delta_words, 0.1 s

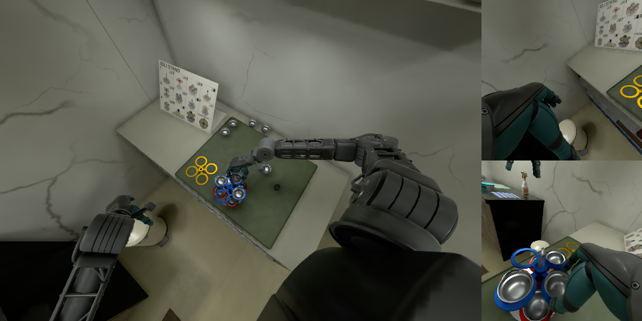R -20 732 283, -10 94 -33, -97 -2 25, 33, tips 15 14 124, 15 78 125, 7 45 63, -10 42 56. L -346 567 95, 0 100 0, 76 0 -64, 96, tips 15 12 123, 21 -106 124, 4 -106 125, -13 -107 122. Base. Camera 1674, 0 89 45, 100 0 0

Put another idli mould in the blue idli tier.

R down 1 tipaway 0 open 3t500497500i500503500m500500500r500500500 L right 0 B500500500
